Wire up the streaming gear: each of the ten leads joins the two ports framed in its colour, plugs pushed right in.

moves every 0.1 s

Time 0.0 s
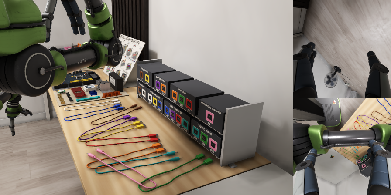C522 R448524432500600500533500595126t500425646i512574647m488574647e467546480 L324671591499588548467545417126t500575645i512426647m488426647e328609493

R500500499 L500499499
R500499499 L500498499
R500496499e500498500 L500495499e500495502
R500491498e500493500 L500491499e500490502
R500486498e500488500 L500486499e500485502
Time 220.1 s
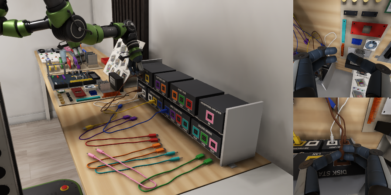C522 R492596572507599514448492585002t500490626i512510631m488509631e430530509 L419584585528595487464524590023t500521629i512481630m488481631e324533572

R509498504t500514491i500486491m500485491
R511497505
R513497506
R513497506
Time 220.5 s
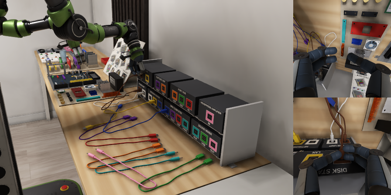C522 R493596573506599514448492585002t500490626i512510631m488509631e432529510 L419584585528595487464524590023t500521629i512481630m488481631e324533572

R511497505
hold
hold
hold
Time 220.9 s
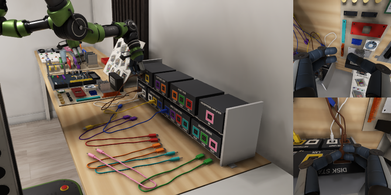C522 R493596573506599514448492585002t500490626i512510631m488509631e432528511 L419584585528595487464524590023t500521629i512481630m488481631e324533572

hold
hold
R505499502 L505503510500497500500m500499500
R499501499t500511493i500489494m500489493 L509506520501492501500
R498501499t500504498i500496498m500496498 L513510533502485502500
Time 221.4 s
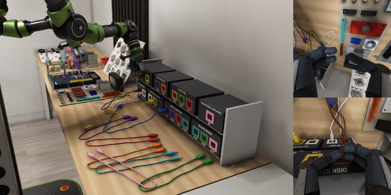C522 R493596573507599514448492585002t500490627i512510631m488509631e431529510 L420585588529595488461523589023t500521629i512481630m488480631e326534571

R498500498t500499500i500501500m500501500 L515512542503479503500
R494492495t500498500i500502500m500502500 L517513549504473504500
R489483489502501500500t500496500i500503500m500503500 L517514551504470504500
R481475479507503500500t500496500i500504500m500504500 L517514552503468505500
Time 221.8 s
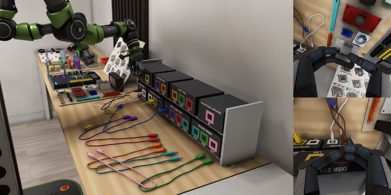C522 R492594572507599515448491585006t500488627i512512631m488511631e429531508 L426589604527596499436519575023t500521629i512481630m488480631e339538569

R476473470513505500500t500495502i500506500m500508500 L517514551503468505500
R475477467514506500500t500495502m500506499 L516512549503471505500
R479483471512505500500t500496502 L515511544503475504500
R487490481 L512509537502481503500
